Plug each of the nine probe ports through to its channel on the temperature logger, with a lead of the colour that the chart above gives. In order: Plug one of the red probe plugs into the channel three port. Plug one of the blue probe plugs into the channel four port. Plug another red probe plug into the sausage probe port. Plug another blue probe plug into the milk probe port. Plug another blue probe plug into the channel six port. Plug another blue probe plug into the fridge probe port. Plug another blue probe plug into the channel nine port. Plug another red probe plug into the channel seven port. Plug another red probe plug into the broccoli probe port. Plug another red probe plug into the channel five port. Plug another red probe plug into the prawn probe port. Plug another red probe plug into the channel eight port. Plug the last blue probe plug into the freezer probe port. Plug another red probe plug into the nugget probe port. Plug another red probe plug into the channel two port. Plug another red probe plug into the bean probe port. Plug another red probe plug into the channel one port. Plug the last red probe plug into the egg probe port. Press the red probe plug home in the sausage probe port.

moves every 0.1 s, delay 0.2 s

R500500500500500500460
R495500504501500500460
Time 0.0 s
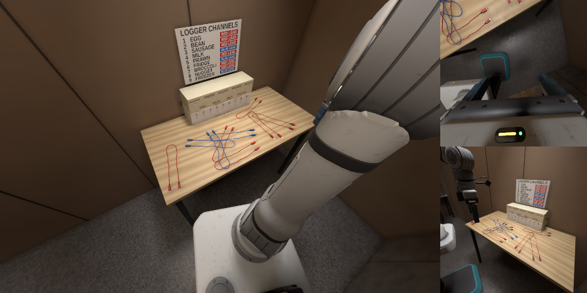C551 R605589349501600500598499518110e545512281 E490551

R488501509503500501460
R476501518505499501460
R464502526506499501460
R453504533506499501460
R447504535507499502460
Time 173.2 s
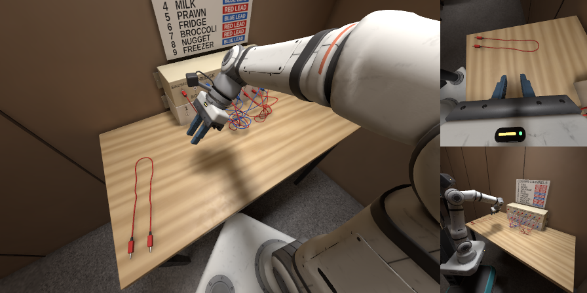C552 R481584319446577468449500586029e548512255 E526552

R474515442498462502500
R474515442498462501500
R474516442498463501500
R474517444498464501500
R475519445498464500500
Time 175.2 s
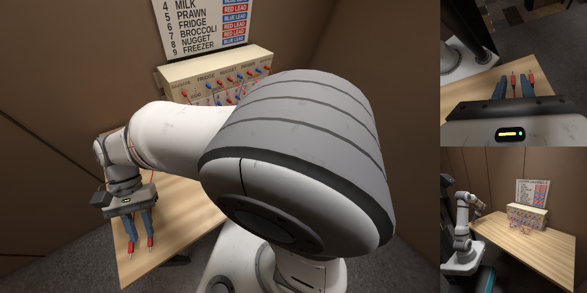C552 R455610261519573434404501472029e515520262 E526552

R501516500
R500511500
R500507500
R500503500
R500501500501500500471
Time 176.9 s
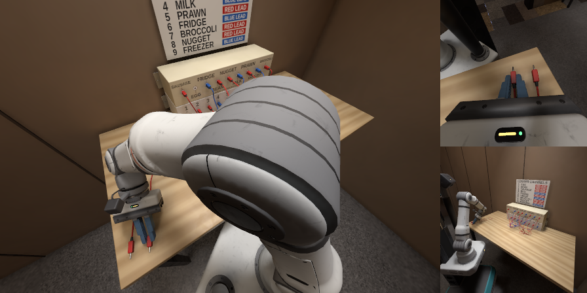C552 R455619260519573434404500472011e512522264 E526552

R501465505500511500500
R503453510499518500500
R506447518499526500500
R508449526499532500500
R509456531500536499500
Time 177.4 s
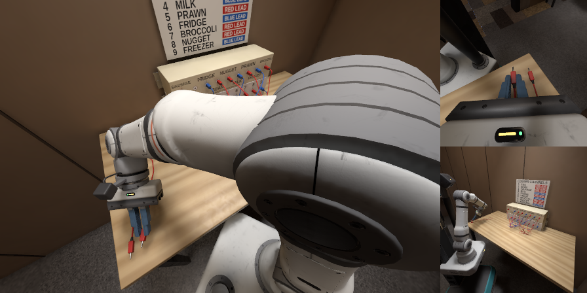C552 R456603263505573432400499491011e521518262 E526552

R509463534500537499500
R510471536500537500500
R511476537500536500500
R512481538500537500500
R512484539500537500500
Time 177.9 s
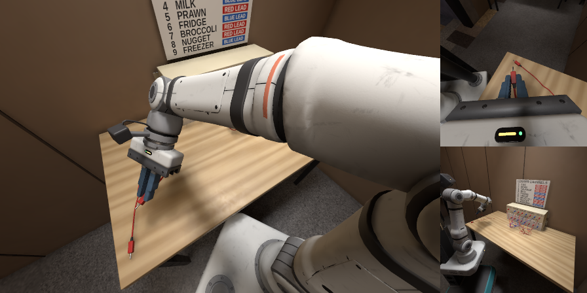C552 R460584280464573442415500553011e543512253 E526552

R513488540500537499500
R514491541500537499500
R514493542500537499500
R515493542500537500500
R516494543500537500500
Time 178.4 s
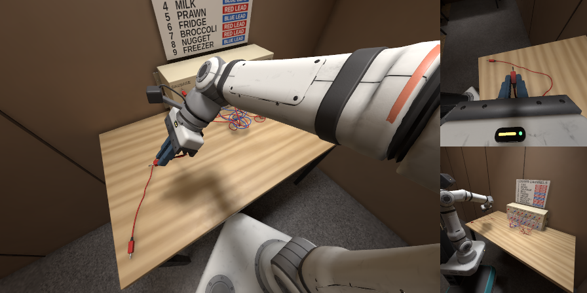C552 R467577301436573475465501594011e554511241 E526552

R518494543501537499500
R519494544501538499500
R519494545500538499500
R519495548500537499500
R517500551500536499500
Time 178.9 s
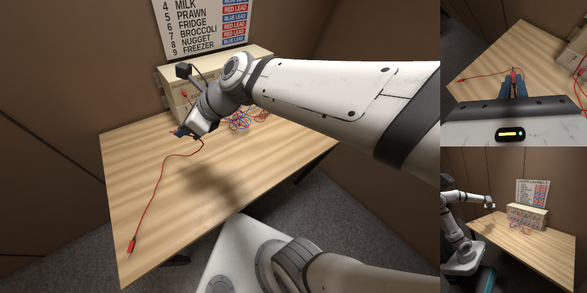C552 R476573323434573520530501595011e559512232 E526552

R512511554500534499500
R505523556501530499500
R496535554501522499500
R490542549501515499500
R486547543500510499500
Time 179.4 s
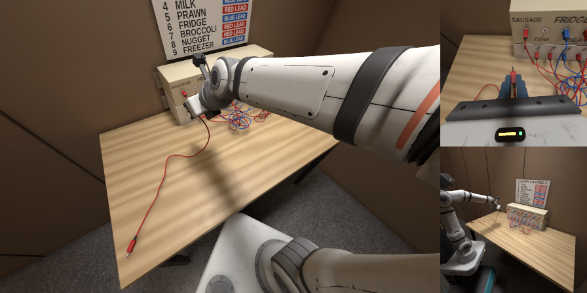C552 R482578349456573552577501564011e555511239 E526552

R483547538500506500500
R483543532501503500500
R486537525
R489526516
R492517510
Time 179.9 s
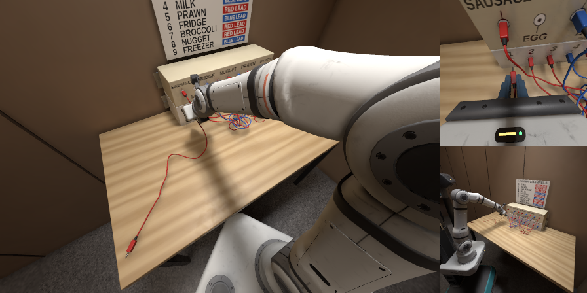C552 R476600369464573558585501552011e541513262 E526552

R496509505
hold
hold
hold
hold
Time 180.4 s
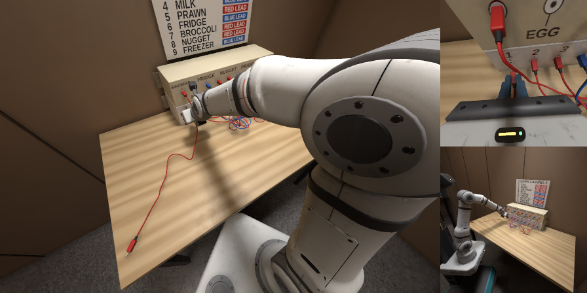C552 R473606373464573558585500553011e536516270 E526552

hold
R498499500
R497499501
R496498502
R495498503501500500500
